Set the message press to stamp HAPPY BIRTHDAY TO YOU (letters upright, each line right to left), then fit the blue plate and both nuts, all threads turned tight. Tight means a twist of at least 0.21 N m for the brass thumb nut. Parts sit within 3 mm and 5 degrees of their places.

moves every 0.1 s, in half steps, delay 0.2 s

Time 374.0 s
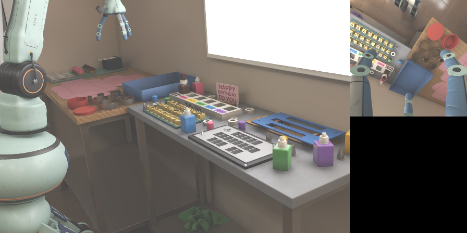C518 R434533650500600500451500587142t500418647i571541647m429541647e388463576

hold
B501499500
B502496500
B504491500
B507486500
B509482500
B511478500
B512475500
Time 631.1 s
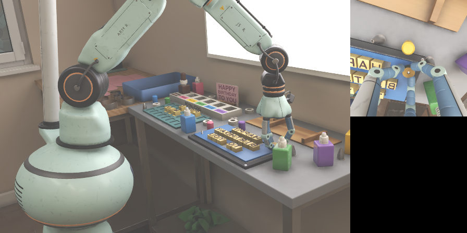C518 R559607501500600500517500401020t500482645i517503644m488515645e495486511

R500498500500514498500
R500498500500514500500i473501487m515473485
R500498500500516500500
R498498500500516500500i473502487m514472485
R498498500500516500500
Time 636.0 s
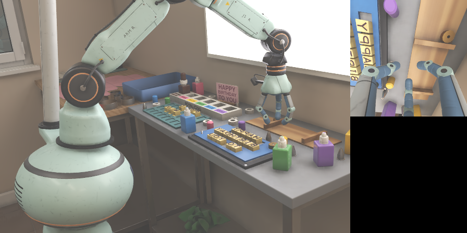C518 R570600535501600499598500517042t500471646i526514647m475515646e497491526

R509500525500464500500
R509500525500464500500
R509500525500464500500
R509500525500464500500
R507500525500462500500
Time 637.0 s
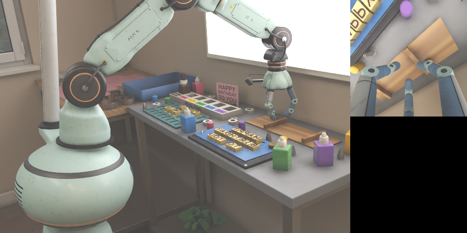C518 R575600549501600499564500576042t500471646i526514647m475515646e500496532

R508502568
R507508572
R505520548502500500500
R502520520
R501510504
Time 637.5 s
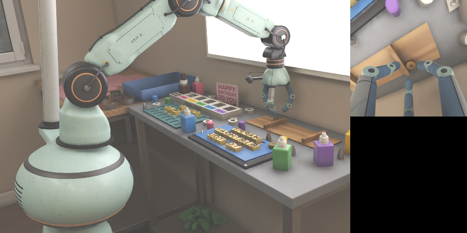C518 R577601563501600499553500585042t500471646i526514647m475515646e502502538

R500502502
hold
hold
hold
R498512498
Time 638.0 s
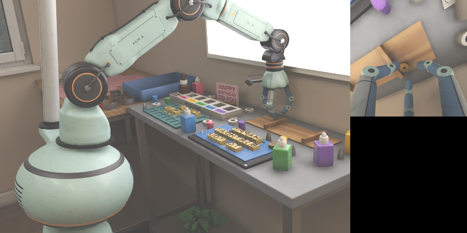C518 R577603564501600500553500585042t500471646i526514647m475515646e502503539

R498524500
R498528500498500500500
R498524500
R498514500
hold
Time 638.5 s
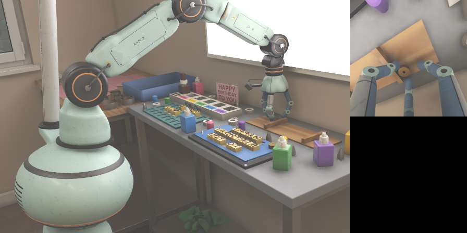C518 R577608564500600499553500585042t500471646i526514647m475515646e503505539

hold
Rt500505500i495498500m504497500
Rt500503500i498499500m501499500
Rt500505499i493497498m506496499
Rt500505500i495498500m503498500
Rm503498500
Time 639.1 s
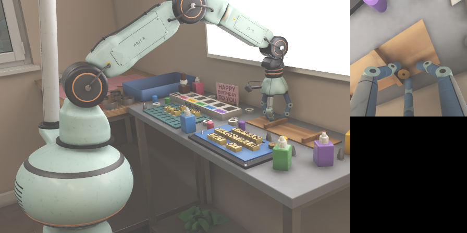C518 R577609564501600499553500585037t500474646i523513647m477513646e503506539

Rt500499501i497498501m499501501
Rt500501500i500499500m500499500
Rt500505498i495497498m506496498
Rt500510496i490494495m511493495
Rt500511495i488493493m514492493
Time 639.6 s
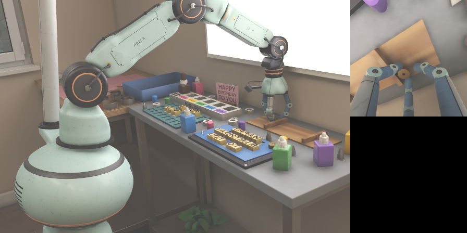C518 R577609564501600499553500585028t500477647i517510646m479512646e503505539

R500498500t500507497i496498497m507494496
R500482500t500503499i504502502m501494499
R499464496t500504499i504502503m501492499
R487456484502502500500t500503499i503502502m500493499
R468458471500500500500
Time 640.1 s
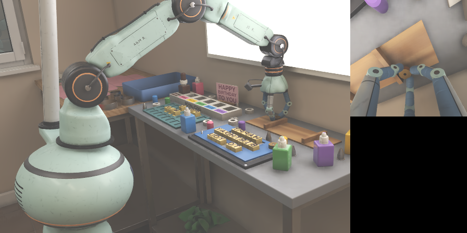C518 R577605564501600499553500585022t500478646i512507644m482513646e502503539

R454474470500488500500m503494498
R447492475500476500500t500505498i499499499m505494497
R441498478500468500500t500504499i501500500m504495498
R440500480498464500500
R438500483498462502500i501501500
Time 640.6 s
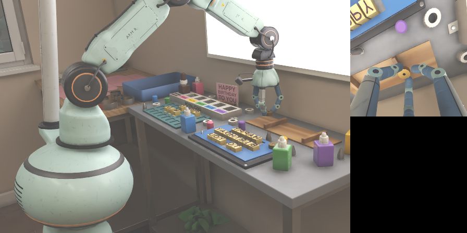C518 R564599557502600500540499592023t500478646i513507644m480512646e493490535

R438500483500462502500t500504498
R438498483500462500500
R438498483498462500500
R440500484498464502500
R440500484500464502500
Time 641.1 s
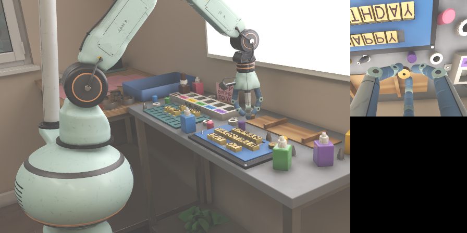C518 R547599553502600500505500600024t500478646i514508644m480512646e484480532

R440500482500462502500
R438500481498462500500
R438500483498464500500
R438500483500464502500
R438500483500462502500
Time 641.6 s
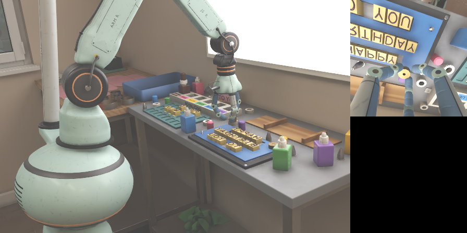C518 R530599548501600499470501595024t500478646i514508644m480512646e474472529

R440500482500462500500
R440500482498464500500
R442500484498464502500
R451500486500466502500
R461502489500470500500
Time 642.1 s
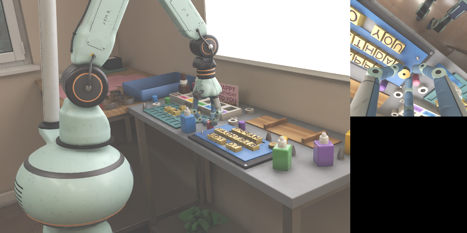C518 R514600544501600499439501579024t500478646i514508644m480512646e465467526

R472512493500482500500
R481520495
R491516497
hold
hold
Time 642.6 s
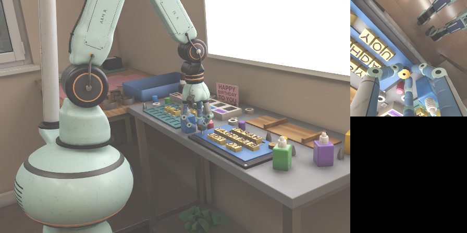C518 R507603542501600500428501569024t500478646i514508644m480512646e463466526

hold
R498500500
Rm503494498
R498500498500500502500
R500504498
R500506500
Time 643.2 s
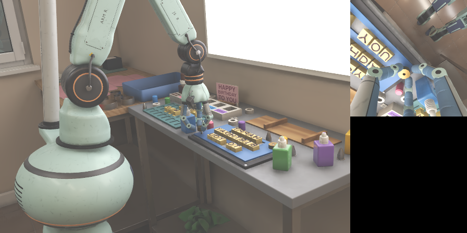C518 R506603542500600500428500570025t500478646i514508644m480511646e463466526

R500508500
R500508500
R500508500
R500506500
hold
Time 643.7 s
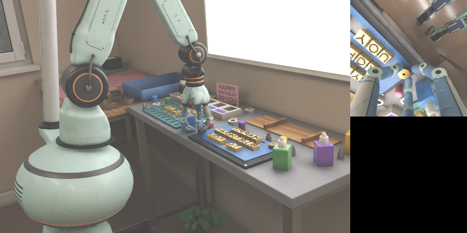C518 R507605542500600500428500570025t500478646i514508644m480511646e465467527

hold
R498502500500514500500
R498502502500528500500t500503499m503496498
R498500502500522500500t500501500m501499500
Rt500499500i501501500m499500500
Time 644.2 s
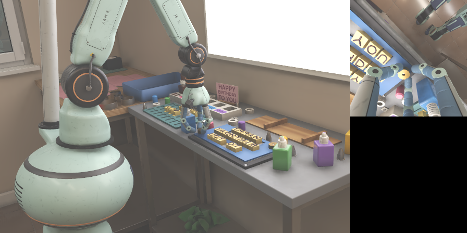C518 R506605542500600500435500576025t500478646i514508644m480511646e465467527

Rt500497500i503502500m497501500
Rm497501500
hold
R502500500t500499500i503502501m499500500
R506502501t500499500i505503502
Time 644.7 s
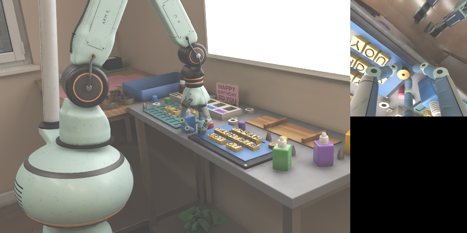C518 R506605542500600500438500579031t500475646i516510644m477513646e465467527

R513502502t500499500i505503502
R515502503i504502501m500501500
R515502503500498500500t500501500i501500501m501500500
R508504501500484500500t500501500i501500501
R502504500500468500500
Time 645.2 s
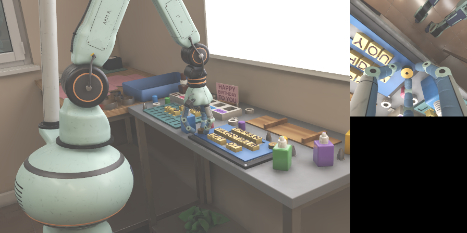C518 R509606543500600500438500578036t500474646i522513646m477513646e467468528

R500502500500448500500
R500500500500432500500i499500500
R500500500500426500500t500504499i495497498m504498499
R500500500500426500500t500499500i499500500m500501500
R500500500500424500500t500504499i495497498m505497498
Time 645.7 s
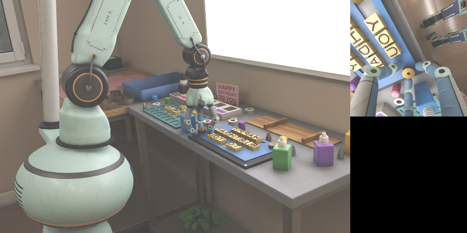C518 R510606543500600500408500538033t500475646i521512646m478512646e468468528

R500500500500430500500t500499501i502501501m499500501
R500500500500456500500i502501501m499500501
hold
hold
Rt500505500i496498500m504498500
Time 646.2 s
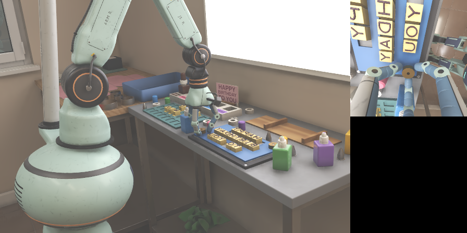C518 R510606543500600499400500491032t500476647i521512646m479512646e468468528

hold
Rt500505500i496497500m504498500
Rt500503499i497498499m503498499
Rt500506497i494496496m507496496
Rt500508496i491495495m509494495
Ri492496496
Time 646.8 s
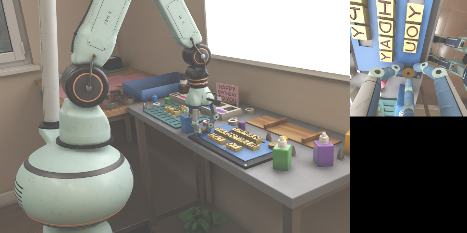C518 R510606543500600499400500491023t500480647i516509646m483510646e468468528

R500498500t500507497i493496497m508495496
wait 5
R500496500
hold
hold
R500498500500546500500
R500498500500590498500
R500498500500606498500i491496496m508493496
R500498500500610500500t500508496i490496495m509492495
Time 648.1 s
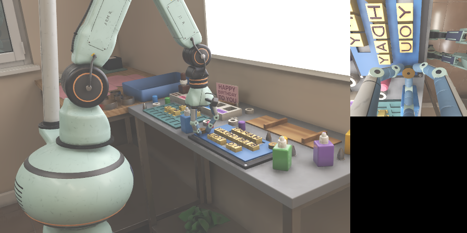C518 R510606543500600499403500524023t500481646i517509646m483511646e468468528

R500498500500610500500t500509496i489495495m511492494
R500498500500608500500t500510495i488494494
R500496500500610500500t500509496m512492494
R500496500500610500500
R500498500500608500500
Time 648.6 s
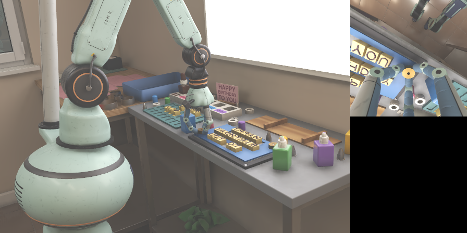C518 R509606543500600500471500596022t500481646i516510646m483510646e468468528

R500498500500608500500
R500496500500610500500
R500496500500610500500
R500496498500610500500
R500496498500608500500
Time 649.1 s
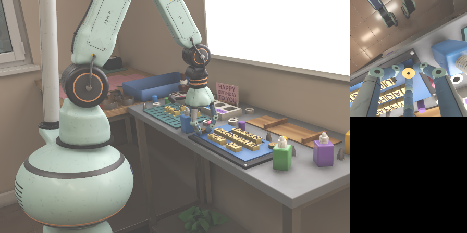C518 R509606543500600500567500574022t500481646i516509646m483510646e468468528

R500498500500610500500
R500496500500610500500
R500496500500610500500m511491494
R500498500500610500500
R500496500500610500500
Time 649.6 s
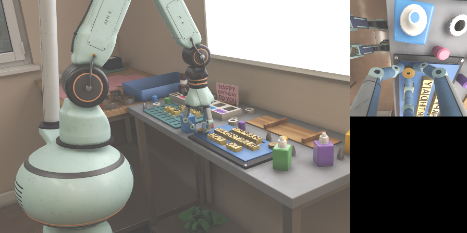C518 R509606543500600500598500481022t500481646i516509646m483510646e468468528

R500496498500608500500
R500496500500608500500
R500496500500610500500
R500496500500610500500
R500496500500608500500
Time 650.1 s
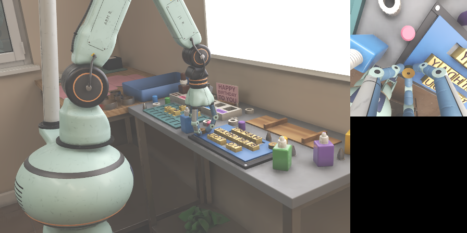C518 R510606543500600500535500406022t500481646i516509646m483510646e468468528

R500496500500608500500
R500496500500610500500t500507497i491496496m509493495
R500496500500610500500t500503499i497499499m503498499
R500496500500594500500t500499500i501501500m499501500
R498496500500518500500t500497500i503501500m497501500
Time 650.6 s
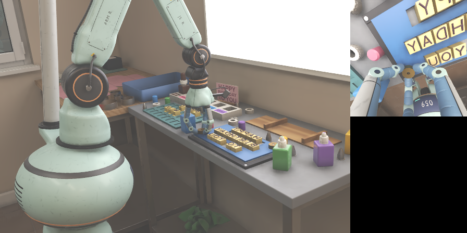C518 R510606543500600500438500422023t500480646i516510646m483510646e468468528

R498498500500438500500t500495500i504502500m496501500
R500500500498400500500
R500502500498390500500m498501500
R500500500500390500500t500499500i502501500m499501500
R500500500502390500500t500499500m499501500
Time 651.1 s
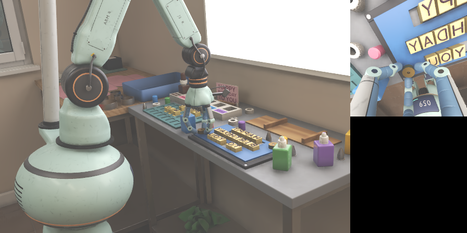C518 R510606543500600499478499402033t500475647i521512646m479512647e468468528

R500500500500390500500i501501500
R500500500500392500500
R500500500500390500500
R500500498500392500500
R500500500500390500500
